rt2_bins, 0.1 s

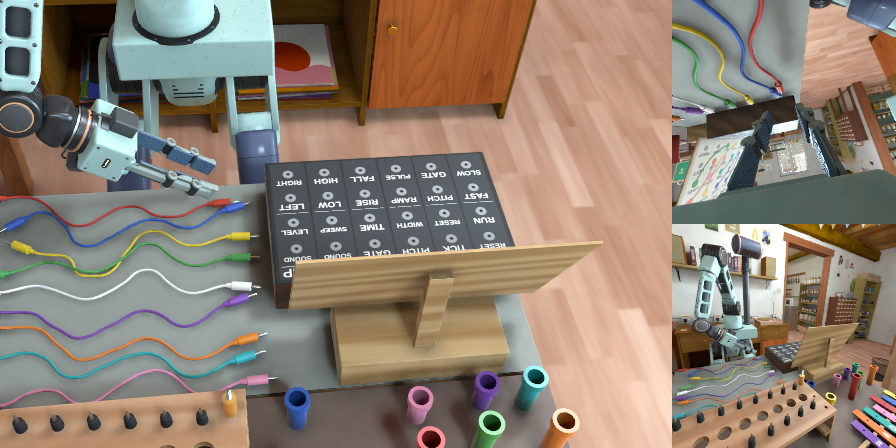R 355 36 73, -3 82 -57, -100 -5 -2, 42. Base. Camera 1192 105 933, -64 11 -76, 11 99 5

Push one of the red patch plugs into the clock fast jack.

0 128 128 124 130 128 125 177 128 128 128
